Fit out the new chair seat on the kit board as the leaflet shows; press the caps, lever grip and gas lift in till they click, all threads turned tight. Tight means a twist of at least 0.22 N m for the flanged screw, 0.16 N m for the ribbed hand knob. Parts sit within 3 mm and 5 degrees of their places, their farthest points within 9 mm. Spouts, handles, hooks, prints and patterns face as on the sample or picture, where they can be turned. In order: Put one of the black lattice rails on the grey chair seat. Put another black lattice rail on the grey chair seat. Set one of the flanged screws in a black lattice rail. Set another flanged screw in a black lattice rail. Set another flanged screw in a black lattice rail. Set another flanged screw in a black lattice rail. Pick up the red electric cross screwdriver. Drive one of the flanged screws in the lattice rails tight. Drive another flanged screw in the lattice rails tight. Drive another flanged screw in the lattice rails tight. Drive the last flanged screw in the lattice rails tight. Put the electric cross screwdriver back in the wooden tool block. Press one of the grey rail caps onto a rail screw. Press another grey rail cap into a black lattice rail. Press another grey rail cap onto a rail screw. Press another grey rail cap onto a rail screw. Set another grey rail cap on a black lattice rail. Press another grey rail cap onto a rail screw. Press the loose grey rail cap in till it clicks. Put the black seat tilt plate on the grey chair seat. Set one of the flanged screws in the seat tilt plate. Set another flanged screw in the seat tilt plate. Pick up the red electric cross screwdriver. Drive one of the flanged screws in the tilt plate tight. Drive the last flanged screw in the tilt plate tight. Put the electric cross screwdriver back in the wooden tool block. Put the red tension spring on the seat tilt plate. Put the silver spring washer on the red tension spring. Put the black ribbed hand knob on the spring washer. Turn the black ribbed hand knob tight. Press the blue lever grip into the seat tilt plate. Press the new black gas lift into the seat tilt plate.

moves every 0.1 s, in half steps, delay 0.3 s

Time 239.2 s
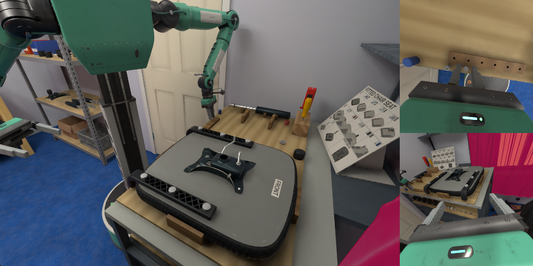C530 R383570369596525492491501400110e278537448 L519618505518598489449499414026e543490556

hold
L498498499500500500474
hold
hold
hold
L500488500
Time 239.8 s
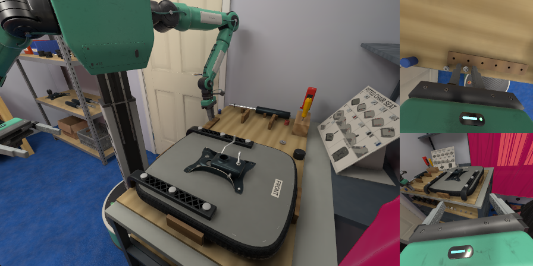C530 R383570369596525492491501400110e278537448 L519619505518598489449499414022e543491555

L500470500
L498444492
L498420477
L498414451
L497428427
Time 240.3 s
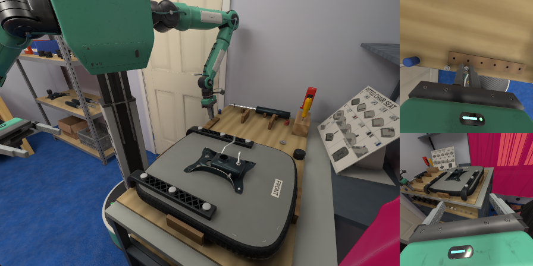C530 R383570369596525492491501400110e278537448 L519616504518598489449499414012e543489556

L496446405
L494464397
L493478391
L491486390
L490492389e522604436
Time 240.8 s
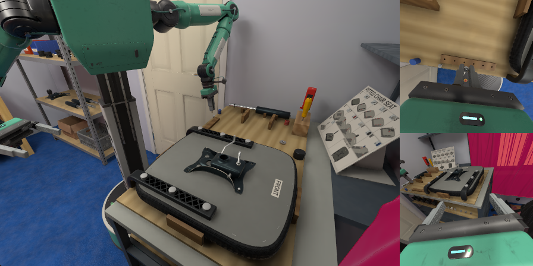C530 R383570369596525492491501400110e278537448 L519598490518598489449499414012e542482557

L488494388
L486496387
L481498391
L479498392
L478496393
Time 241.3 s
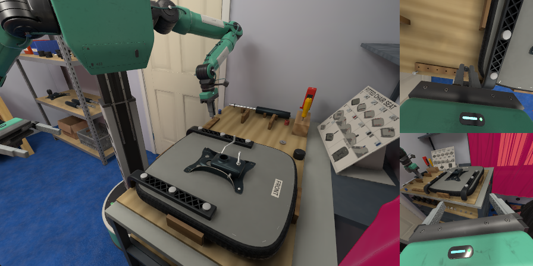C530 R383570369596525492491501400110e278537448 L517594461518598489449500414012e548507544

L474496391
L471496392e493560387
L469496395e489550387
L466496396e482544387
L463496398
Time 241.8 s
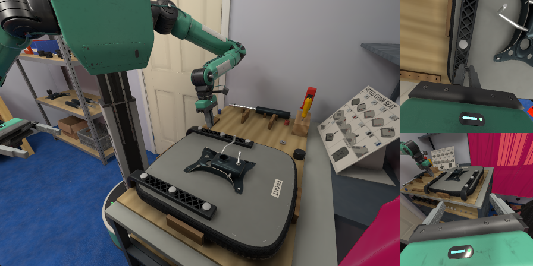C530 R383570369596525492491501400110e278537448 L512593432518598489449500414012e549530518

L458496398
L456494401
L452494401
L452496408e460514399
L451498417e461508409
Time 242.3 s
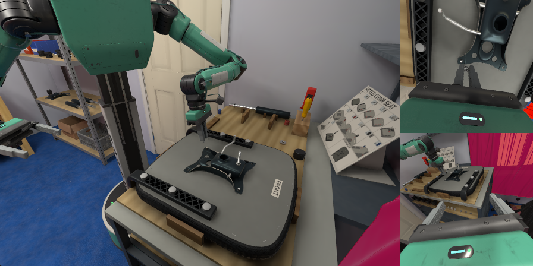C530 R383570369596525492491501400110e278537448 L503593404518598489449500414012e544541488

L460506437
L470520457
L483528478
L493528493
L499520502
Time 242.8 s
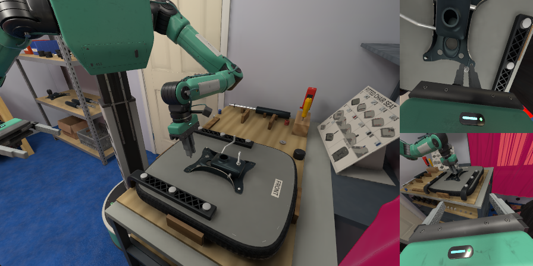C530 R383570369596525492491502400110e278537449 L491593381518598489449500414012e534546464

L501510503
hold
hold
hold
hold
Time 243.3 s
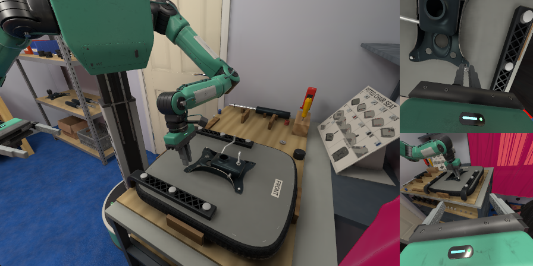C530 R383570369596525492491501400110e278537449 L489599378518598489449500414012e531548461

L502498504
L501498506
L501498506
hold
hold
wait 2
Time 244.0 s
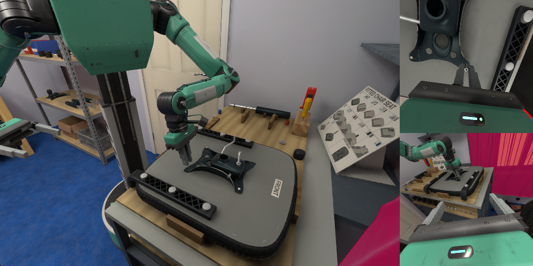C530 R383570369596525492491501400110e278537449 L489599378518598489449500414012e531548462

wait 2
L499512502
L497524501
L497524501
L499514502
L501510503
L501510503
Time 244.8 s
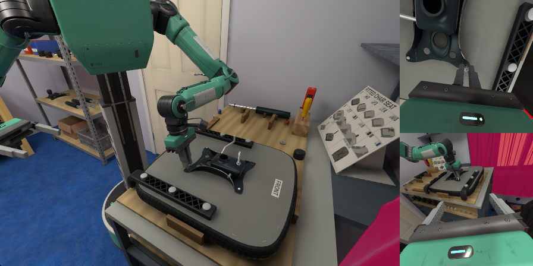C530 R383570369596525492491501400110e278537449 L489602378518598489449500414012e530549462

L501506503
hold
hold
L501498503500500500514
hold
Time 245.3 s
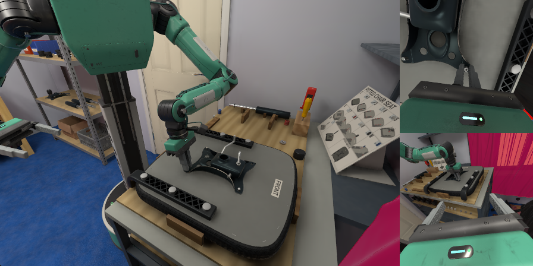C530 R383570369596525492491502400110e278537449 L489605378518598489449500414012e529550462

hold
hold
hold
hold
L501492503
L501482503
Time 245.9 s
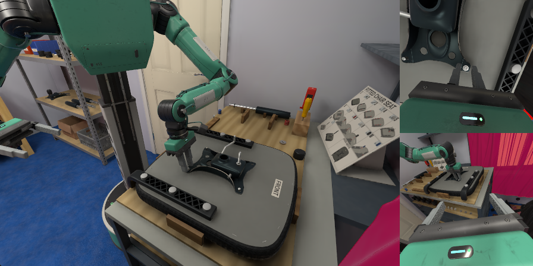C530 R383570369596525492491502400110e278537449 L489605378518598489449500414026e529550462

L502472511e512486500
L507466526502500501500
L513470551502502504500
L518482576503502507500
L524492596505504508500
L526496604505504508500
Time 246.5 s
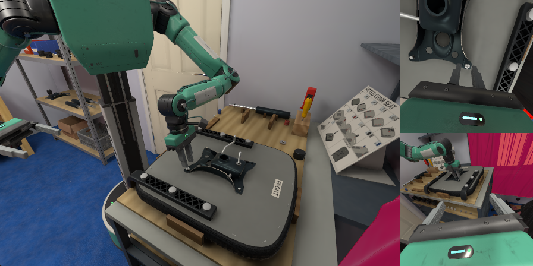C530 R383570369596525492491502400110e278537449 L489600380518598489449500414026e532548463

L527498607505504508500e540478594
L527498607506504506500e539470596
L525496606507504507500
L525496606506504509500
L527498607506504509500
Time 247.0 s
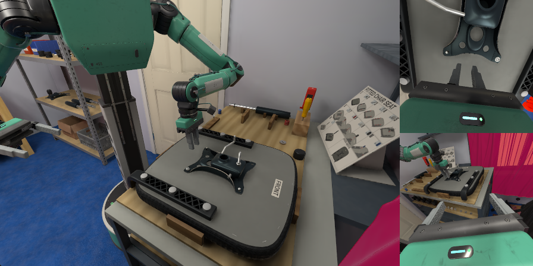C530 R383570369596525492491501400110e278537449 L495598404511599492446499416026e541545485

L527498607505502508500
L527498607505502508500
L527496607506504506500
L524496608507504507500
L524498608506504509500
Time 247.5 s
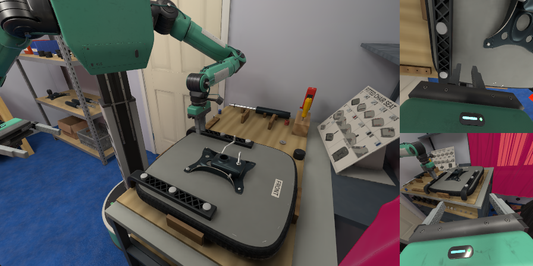C530 R383570369596525492491501400110e278537448 L502597432504600497443500418026e548534513

L525498606506504509500
L527496607506504506500
L527496607506504506500
L525496606506504509500
L525496606506504509500
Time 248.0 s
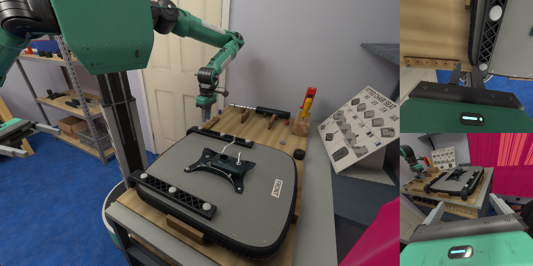C530 R383570369596525492491501400110e278537448 L509597460497600502440500420026e549514538

L525496606506504506500
L525496606506504506500
L525498606507504507500
L525504603507502507500e474432522
L524516596506502506500
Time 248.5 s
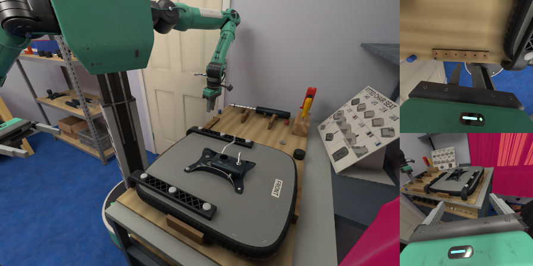C530 R383570369596525492491501400110e278537448 L515596485491599506438499422026e544487555

L521534579504502505500
L513556558504502505500
L506560532
L502546511
L499524502
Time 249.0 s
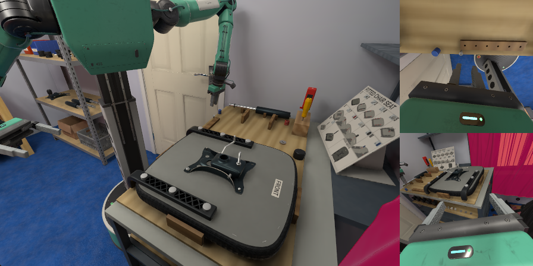C530 R383570369596525492491501400110e278537448 L521600513485598512435499424026e539470560

L498508499
hold
hold
hold
hold
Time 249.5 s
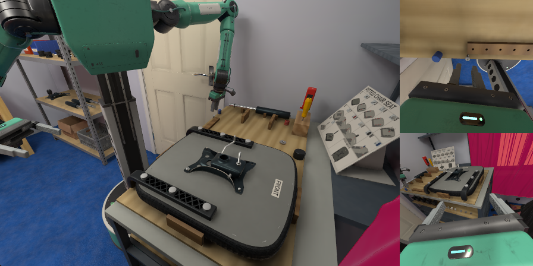C530 R383570369596525492491501400110e278537448 L522610517483598513435499424026e541477558

L498500499
L498500496
hold
hold
hold
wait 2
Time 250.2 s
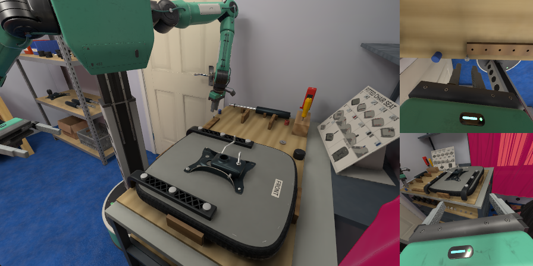C530 R383570369596525492491501400110e278537448 L522610517484598513435499424026e541478558

hold
L498510499
L497524501
L499532502
L500532500
L498526499
L500520500
hold
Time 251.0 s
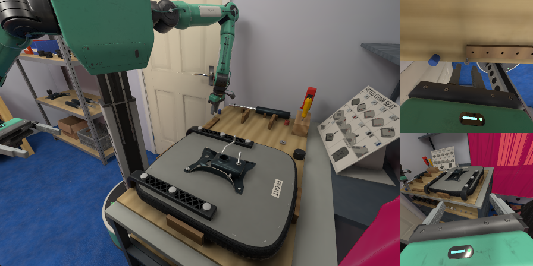C530 R383570369596525492491501400110e278537448 L522615517483598513435499424026e542482557

L497502501
hold
hold
L500498500500502500474
hold
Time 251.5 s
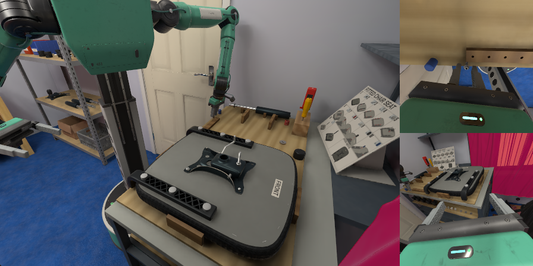C530 R383570369596525492491501400110e278537448 L522619517483598513435499424026e543486556

hold
hold
L498496499
L498480499
L499462497
L502452482500498500500
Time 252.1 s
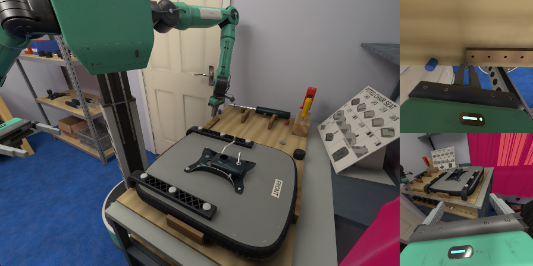C530 R383570369596525492491501400110e278537448 L522619517484598513435499424012e543486556

L505454463
L510464435500498500500
L516472411500496500500
L518476397
L520476394500496500500
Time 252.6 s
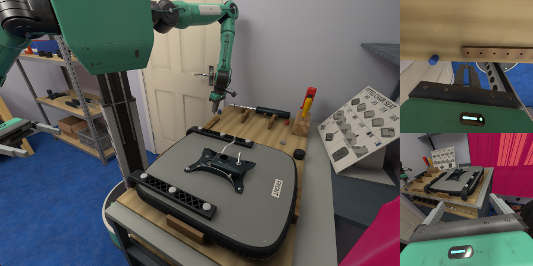C530 R383570369596525492491501400110e278537448 L523609511484598513435499424012e542480557

L519476391500496500500
L519476391500496500500
L518476393501496498500
L518476393501496498500
L518476393500496500500e521560437
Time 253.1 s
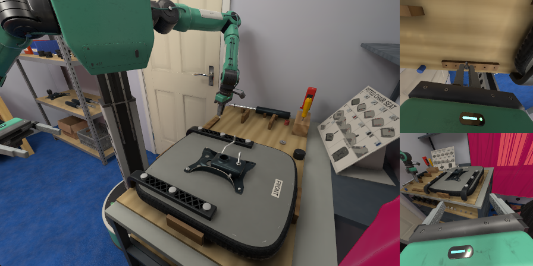C530 R383570369596525492491501400110e278537448 L529603484483598513438499422012e545492553

L519476391498496499500e521554430
L519476391498496499500
L518476393500496500500
L518476393500496500500
L518476393498496499500
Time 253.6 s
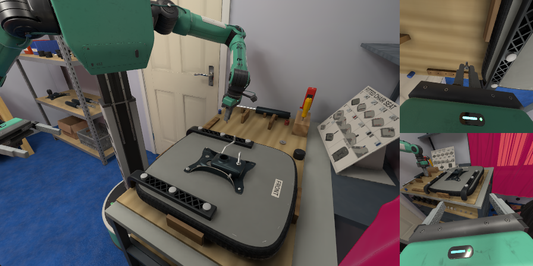C530 R383570369596525492491501400110e278537448 L534597459483598513440500420012e551509538

L518476393498496499500
L517476395
L517476395499496497500
L518476393499496497500e500514398
L518478393500496500500e497506396
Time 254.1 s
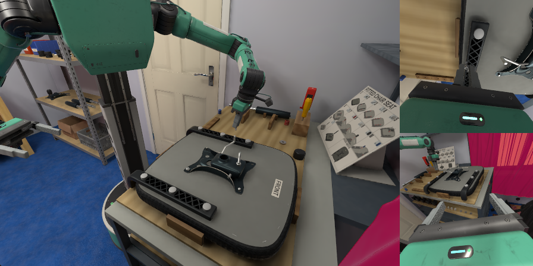C530 R383570369596525492491501400110e278537448 L540591427482598512444500417012e554521515

L520482394500496500500
L519498399498496499500
L517516406498496499500
L511544431
L508564458
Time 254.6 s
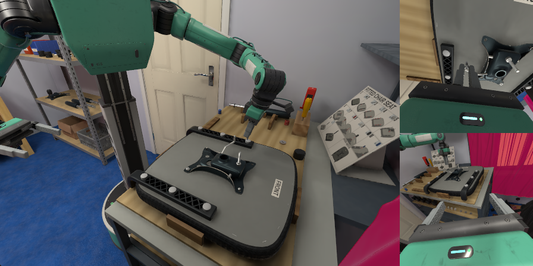C530 R383570369596525492491501400110e278537449 L546586399482598512446501416012e553525488

L503560483
L501538498
L500516504
hold
hold
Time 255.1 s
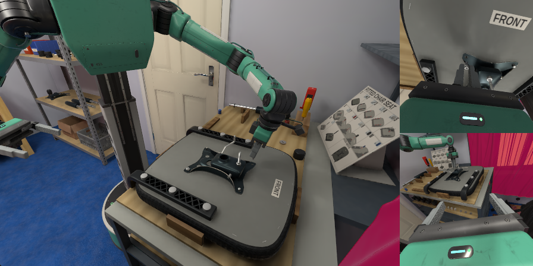C530 R383570369596525492491501400110e278537449 L548598385482598511448500415012e547530471

hold
hold
hold
L500498504
hold
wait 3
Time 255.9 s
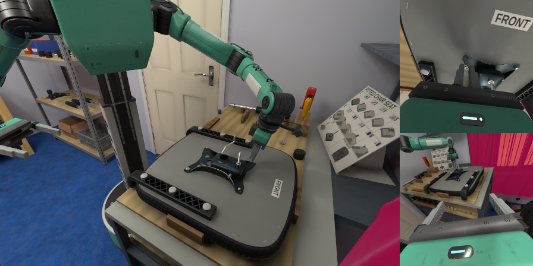C530 R383570369596525492491501400110e278537449 L548599385482598511448500415012e547531471

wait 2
L498512503
L498524503
L498524503
L500514500
L500510500
L499508502
hold
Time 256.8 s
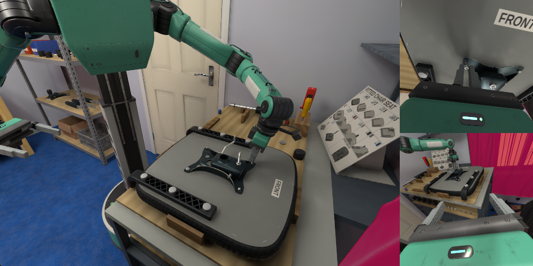C530 R383570369596525492491501400110e278537449 L548603386482598511448500415012e546533471

hold
hold
L501500503500500500540
L501500503500500500540
L499498502500500500540
L499498502500500500530
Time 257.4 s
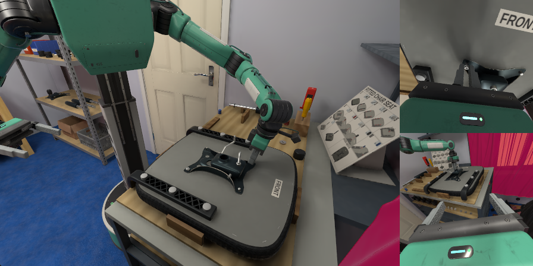C530 R383570369596525492491501400110e278537449 L548605386482598511448500415012e545534471

L499498502
hold
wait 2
L499492502
L499480502
L506468509498496499500
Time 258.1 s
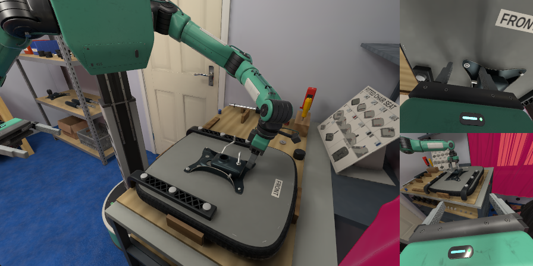C530 R383570369596525492491501400110e278537449 L548605386482598511448500415066e545534470

L519458519498490496500e521478527
L538456538497484493500e526474545
L556462557495476492500e528476565
L569468570495470492500e526478578
L575470576496468491500e522476580
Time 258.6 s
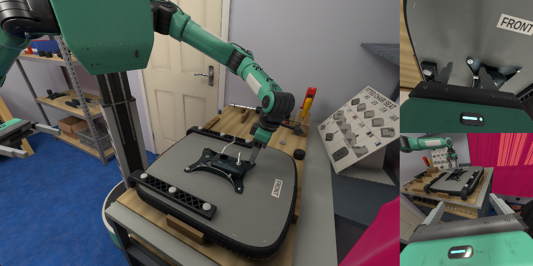C530 R383570369596525492491501400110e278537449 L551598388484598509452500412066e548531474

L578468575498468489500e519472578
L578470575498468489500
L577470577498468489500
L578468578499466487500
L578468578499466487500
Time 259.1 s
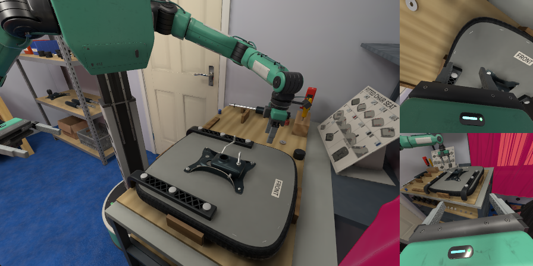C530 R383570369596525492491501400110e278537449 L567591405490599503475500403066e554524494

L577470577499468487500
L576470579500468488500
L576468579503468488500e502466546
L577468577503466488500e500468540
L577468577503466488500e500468538
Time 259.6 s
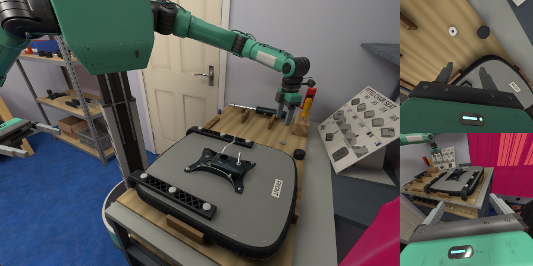C530 R383570369596525492491501400110e278537449 L590583427501600500508500400066e556517512

L577468580503468488500e500478531
L576466581505468489500e499476528
L575468580505468489500
L576468579506466487500
L576468581507466488500
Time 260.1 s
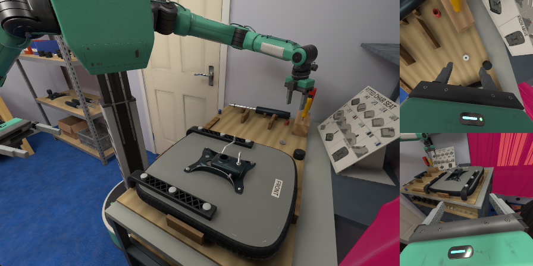C530 R383570369596525492491501400110e278537449 L611575448511599504537500407066e556509523

L575468580506468490500
L575466580506468490500
L575466580509468489500
L571468578511468490500
L568470576510468492500
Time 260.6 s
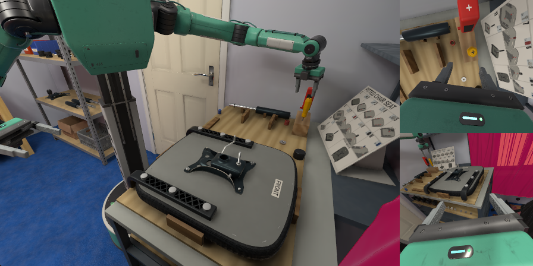C530 R383570369596525492491501400110e278537448 L629568467517598513561500421066e556505527

L558480565507474493500
L543500548506482494500
L524516529505488496500
L510524511
L501518503
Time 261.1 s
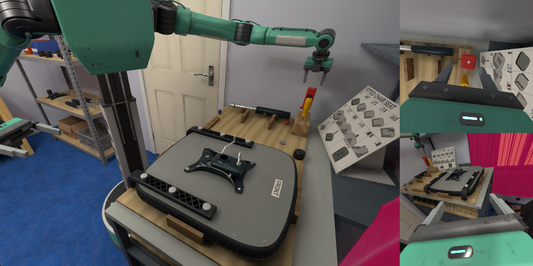C530 R383570369596525492491501400110e278537448 L649561488518595526582500443066e558504520

L497508498
hold
hold
L497496501
hold
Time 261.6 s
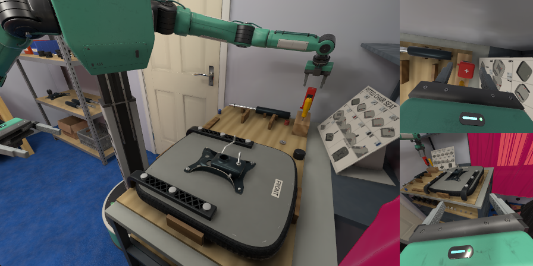C530 R383570369596525492491501400110e278537449 L652566491518594528584500446066e558506515

hold
L496494500
hold
L496496500
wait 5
L500512500500504500500
L503530502500508500500
L502548501e496512488
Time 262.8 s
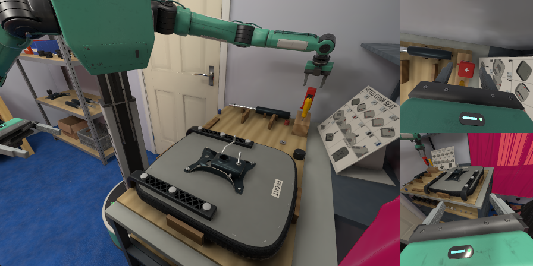C530 R383570369596525492491501400110e278537448 L652566490518594528584500446066e558506516

L499556502
L497556501
L497548501
L497534501
L496524500
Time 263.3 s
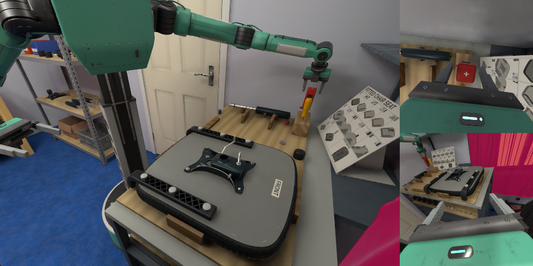C530 R383570369596525492491501400110e278537448 L653573490519594528582500443066e558509513

L497512501
L497502501
hold
hold
L497496501501500498460
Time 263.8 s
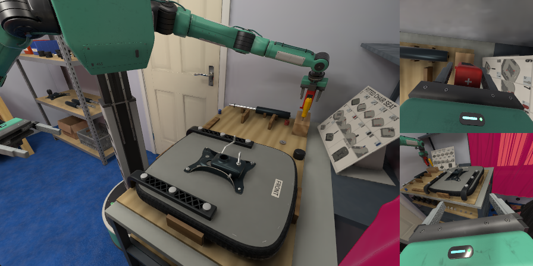C530 R383570369596525492491501400110e278537449 L653585490519594528582500443066e557513509

L497496501501500498460
L497496501500500500460
L497496501500500500460
L498496499498500499490
L498496499498502499490
